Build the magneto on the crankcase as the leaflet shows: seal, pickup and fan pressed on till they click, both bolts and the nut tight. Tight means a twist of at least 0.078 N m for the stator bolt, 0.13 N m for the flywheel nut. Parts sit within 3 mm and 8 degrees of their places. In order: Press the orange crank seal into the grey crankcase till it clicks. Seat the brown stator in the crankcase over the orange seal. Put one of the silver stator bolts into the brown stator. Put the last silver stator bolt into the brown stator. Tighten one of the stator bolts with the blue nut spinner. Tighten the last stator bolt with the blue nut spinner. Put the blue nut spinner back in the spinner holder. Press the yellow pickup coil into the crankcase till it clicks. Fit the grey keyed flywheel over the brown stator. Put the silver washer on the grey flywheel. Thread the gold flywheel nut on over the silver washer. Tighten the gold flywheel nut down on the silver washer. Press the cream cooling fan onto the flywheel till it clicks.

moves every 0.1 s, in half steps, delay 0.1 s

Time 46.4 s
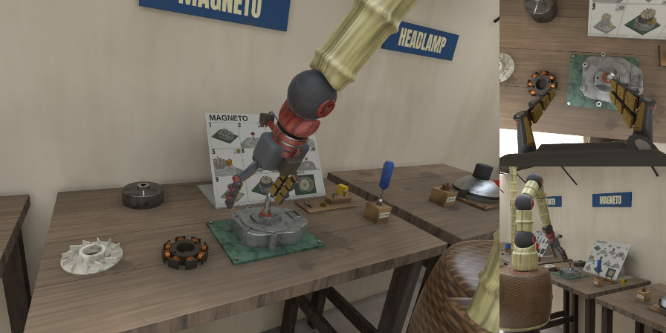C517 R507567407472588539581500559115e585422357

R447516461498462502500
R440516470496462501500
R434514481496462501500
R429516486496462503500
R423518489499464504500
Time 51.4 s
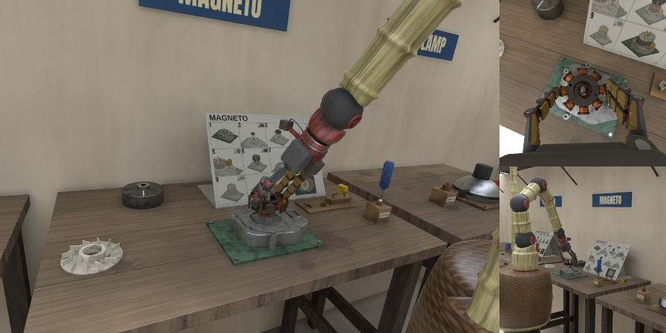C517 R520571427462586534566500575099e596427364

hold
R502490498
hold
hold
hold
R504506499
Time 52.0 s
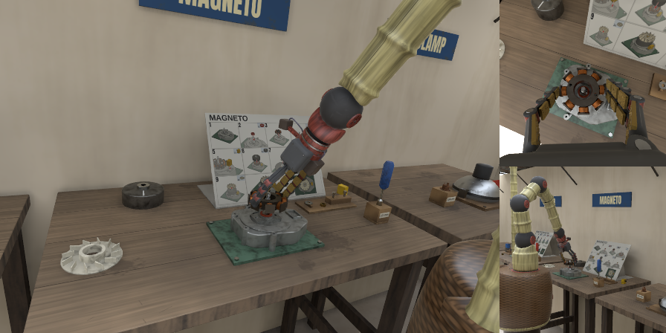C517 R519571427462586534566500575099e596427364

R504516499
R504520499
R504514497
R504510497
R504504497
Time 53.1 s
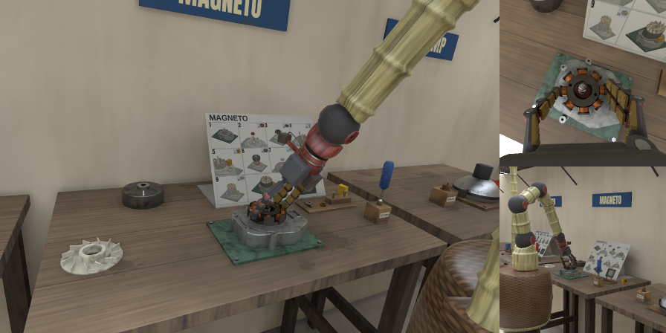C517 R520579427462586534566500575099e596435364

R502496498500500500515
R502494498
hold
hold
hold
hold
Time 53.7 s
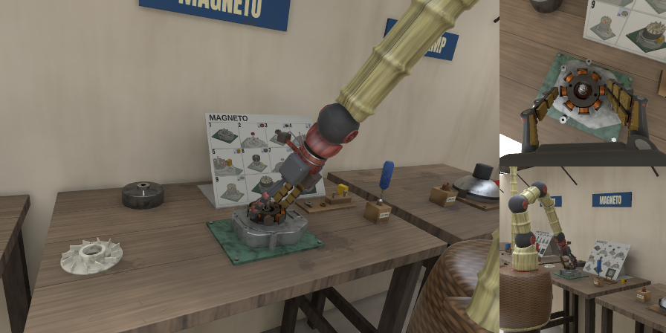C517 R520578427462586534566500575111e596434364

hold
hold
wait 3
R504496499
hold
R504498497
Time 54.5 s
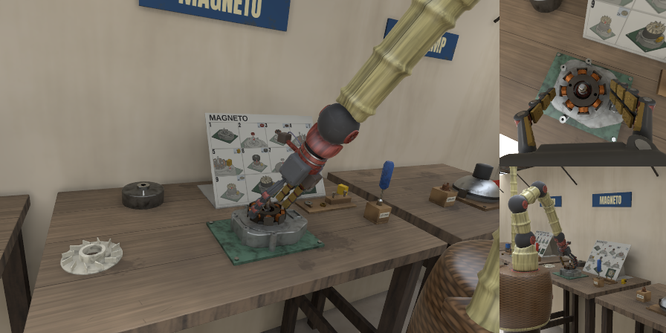C517 R520579427462586534566500575114e596434364

hold
R502496498
hold
R502478498500500500460
R502450500498502500460
R507434505496504501460
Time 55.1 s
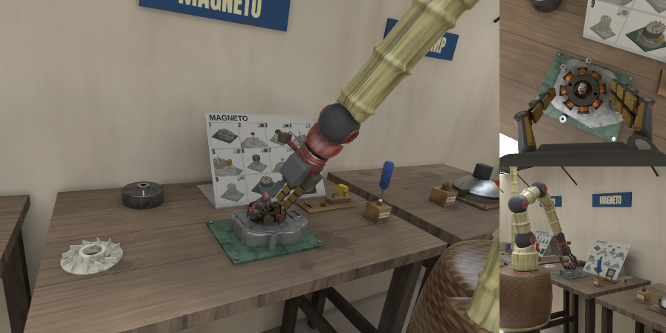C517 R520576427462586534566500575114e596430364

R517444513496508499500
R522454521495510497500
R522456523495512497460
R537468538496516499460
R561486560498524498460
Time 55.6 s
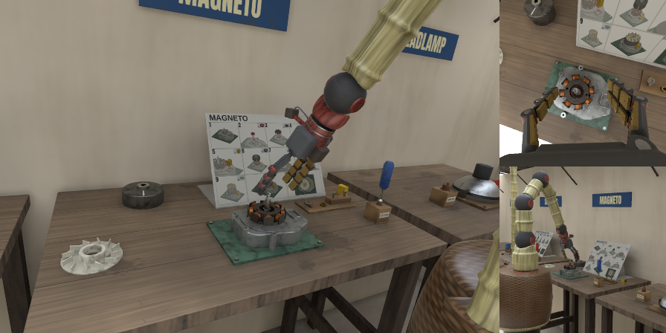C517 R524563431466588534572502569095e594415369

R578500578500532498460
R581504583504536499460
R581506581506536499460
R581504579504536499460
R579506580502538498466
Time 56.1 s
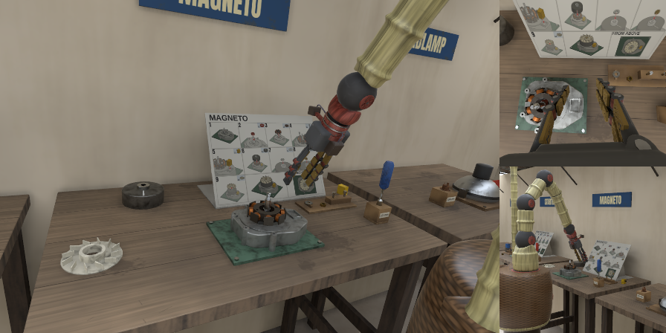C517 R545564452477588543589501545050e599418376

R579508582497538496500e500524549
R574506577491534497500
R568504565487530498500e494508570
R561504560484526499500
R556502553481522497500
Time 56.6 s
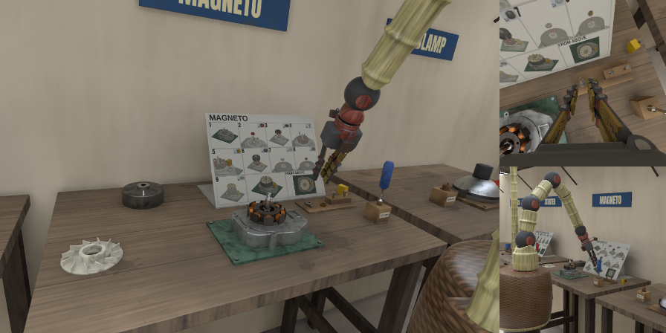C517 R562567471491591541598502518020e599419388

R551506548479518497500
R544502541477514498500
R540502534477512498500
R533506529477512498500
R528512524477510498500
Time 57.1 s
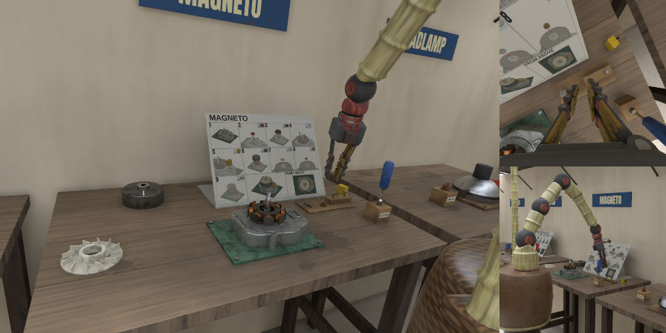C517 R576569484498598520600502500020e601423405

R519520515477508498500
R512522508480506499500
R508518501486504498500
R506510497490502500500
hold
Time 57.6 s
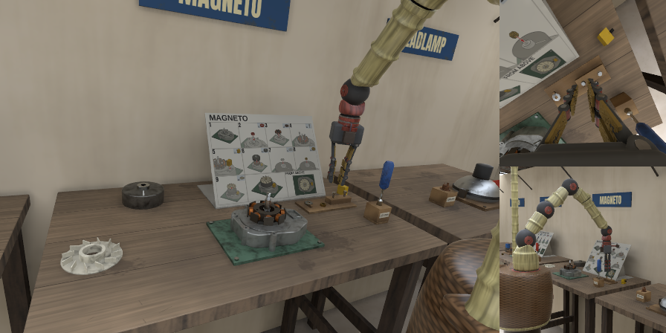C517 R579575487500600502600500494020e601431415

hold
R502512498
R500530498
R500532500
R500522500
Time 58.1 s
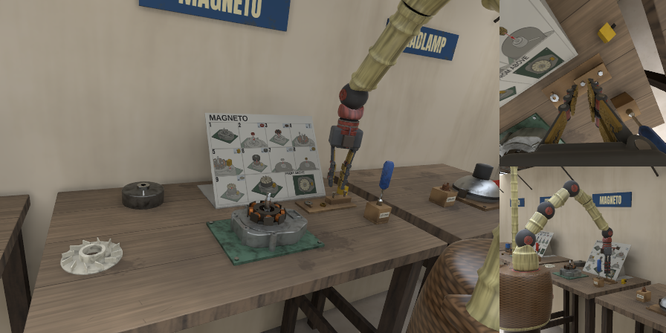C517 R579580487500600500600500494020e600434418

R502514498
R503512495500500500480
R504508497
R502504498
hold
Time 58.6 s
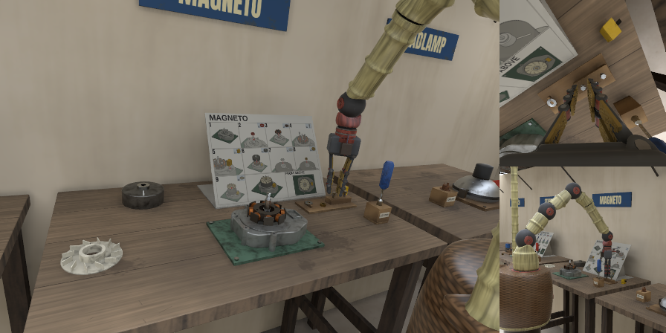C517 R579584487500600500600500494020e600436419

hold
hold
hold
hold
hold
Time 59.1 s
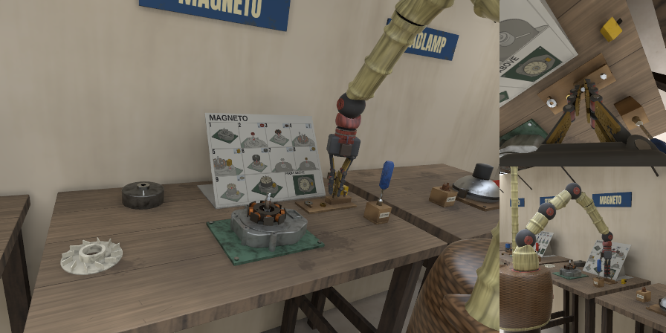C517 R579584487500600500600500494007e600436420

R502468498
R497440494500502500500
R482432477500508500500
R462444454500512500500
R442460437500516500500
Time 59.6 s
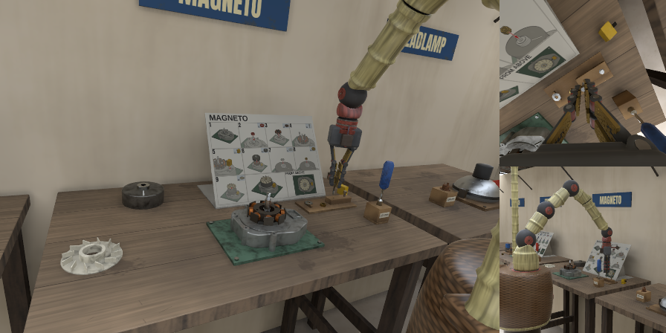C517 R576574484500600500599500490006e599428411

R431472427500520500500
R428478423498524500500
R428478423498526502500
R430478423498526502500
R430478421498526502500
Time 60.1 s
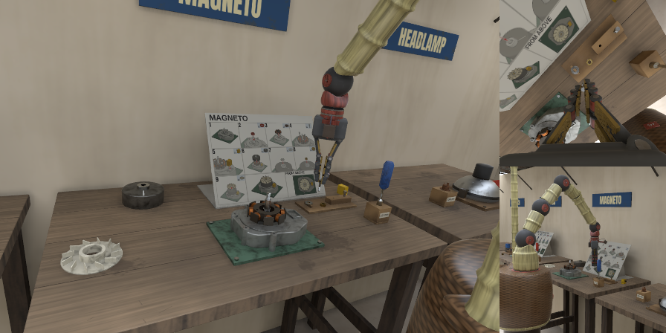C517 R559568466501600501596500472006e593423400

R428478421498526502500
R428478421498526500500
R428476421498524500500
R428478423498524502500
R432482424498522502500
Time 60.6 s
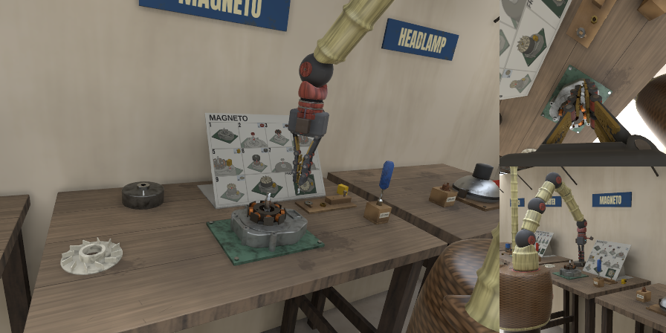C517 R537562443501600501585500448006e585418385

R439488431498516502500
R460506454498512502500
R479524475498508502500
R494522491
hold
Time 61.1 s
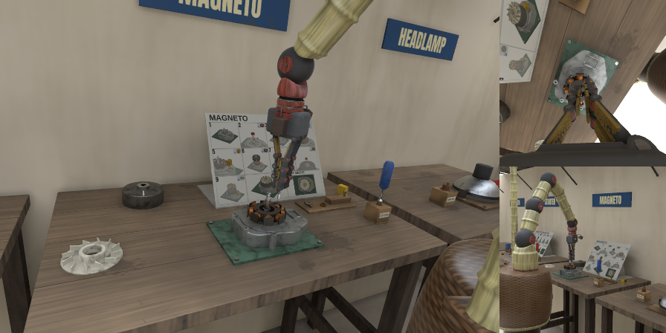C517 R525564431500600501578500438006e579419382

hold
hold
R503500495498502500500
R503506495
R504508497498500500500
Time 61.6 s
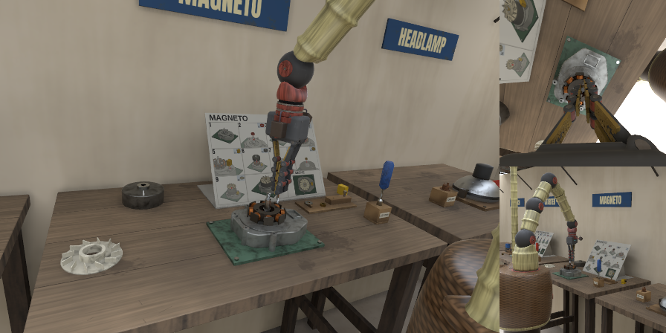C517 R525565430500600500578500437006e579419382

R504506497
R504506497
R504508497
R502512498
R502516500
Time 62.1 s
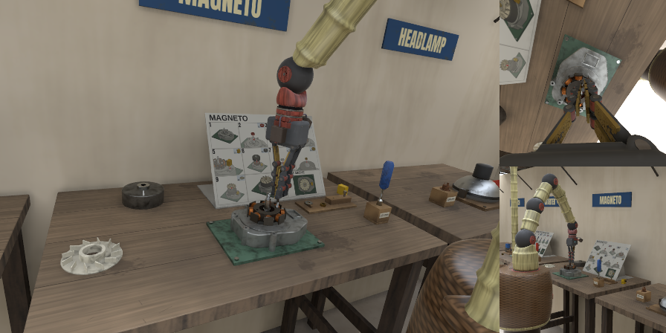C517 R525568430500600499578499437006e578420383

R502518500
R502516500
R502512498
R502508498
R504504497
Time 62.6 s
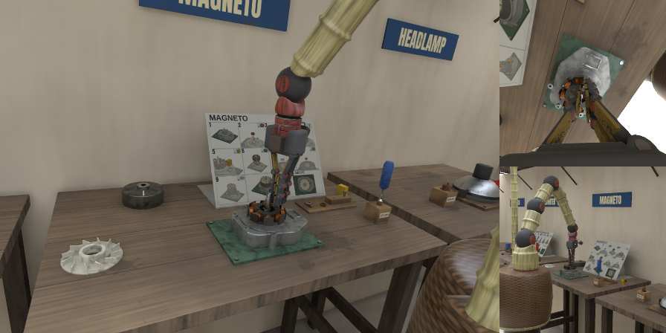C517 R525573430500600499578500437006e576423386

hold
hold
R504496497500500500513
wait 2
R504494497
hold
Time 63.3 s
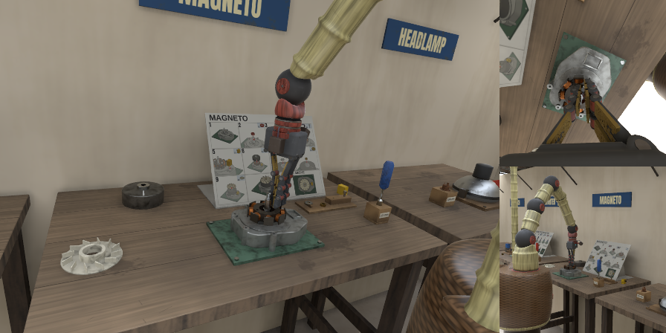C517 R525574430500600499578500437008e576423386

hold
hold
hold
hold
R502468498
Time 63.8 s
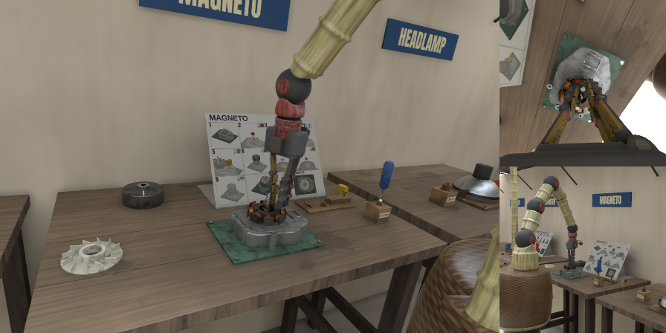C517 R525573430500600499578500437019e576423386

R504440499
R504428501503500504500
R509436505505502507500
R520456519512504510500
R532478531517506513500
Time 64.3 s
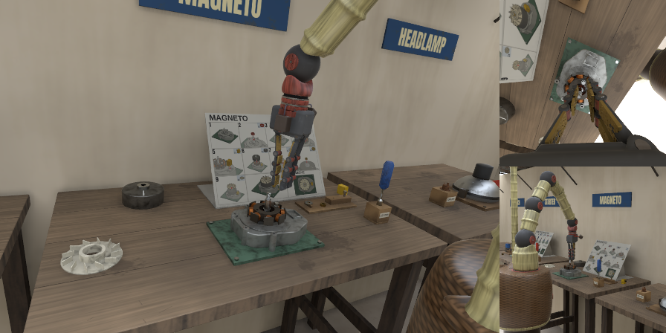C517 R527559432495600504577507436019e585415378

R539494536517506513500
R541500538517506513500
R541502538518506513500
R541502536520508513500
R541502538520508513500
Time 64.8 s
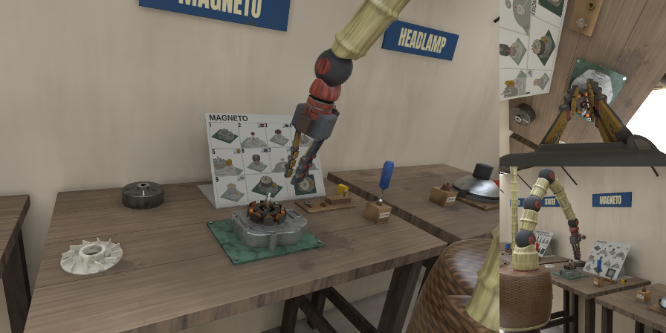C517 R537560443483596521571527434019e594412377

R546504541520508513500
R551506546520510511500
R556506551518512509500
R565506560515514507500
R577508570513516504500
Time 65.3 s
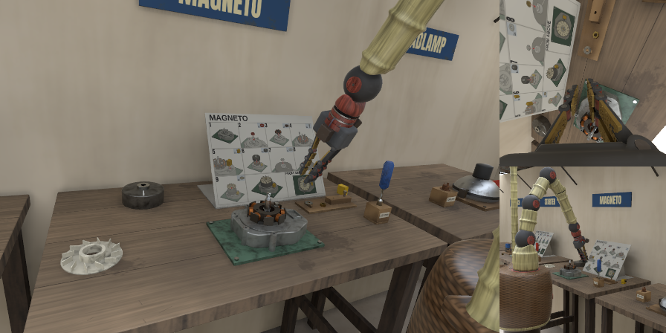C517 R551562456476589538561544434019e599413380

R584508575506518499500
R586506574499518494500
R575506570490516492500
R563506560485512493500
R555504549483510493500
